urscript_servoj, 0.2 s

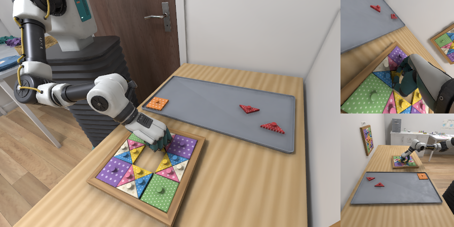R joints 11 45 93 40 -62 9, 497 -487 24, 0 0 -100, 99 -11 0, 2, tips 18 33 106, 18 58 108, 6 43 69, -10 41 62, -21 39 56. Torso joints 291. Base. Camera 639 -799 440, -20 73 -65, 98 17 -11
servoj([0.1890, 0.7909, 1.6271, 0.6938, -1.0819, 0.1644])
rq_move(249)
set_thumb([0.018, 0.033, 0.106])
set_index([0.018, 0.058, 0.108])
set_middle([0.006, 0.043, 0.069])
set_ring([-0.010, 0.041, 0.062])
set_little([-0.021, 0.039, 0.056])
set_torso([0.291])
set_base([0.000, 0.000, 0.0000])

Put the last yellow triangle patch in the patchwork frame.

servoj([0.1908, 0.7810, 1.6241, 0.6850, -1.0813, 0.1615])
rq_move(255)
set_thumb([0.018, 0.034, 0.105])
set_index([0.019, 0.055, 0.107])
set_middle([0.006, 0.043, 0.070])
set_base([0.000, 0.000, -0.0002])
